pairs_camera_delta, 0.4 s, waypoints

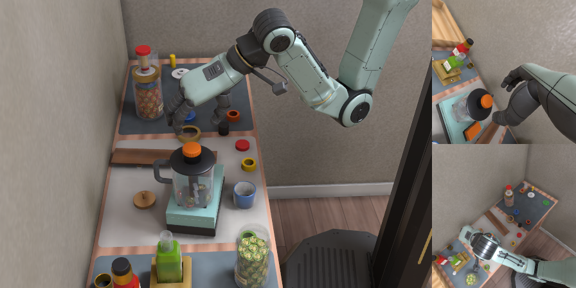R -42 -48 1094, -21 58 78, -91 16 -37, 68, tips 19 13 148, 31 100 150, 8 100 150, -13 49 77. Base. Camera 967, -1 -77 -64

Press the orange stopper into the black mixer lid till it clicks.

position x=+15 y=-20 z=-10 rotation rx=-1.1 ry=-2.7 rz=+3.0 grip=+33 thumb thumb_x=+0 thumb_y=-17 thumb_z=+0 index index_x=+0 index_y=+18 index_z=+0 middle middle_x=+0 middle_y=+18 middle_z=+0 ring ring_x=+0 ring_y=+0 ring_z=+1 | base forward=+0 left=+0 turn_left=+0.0
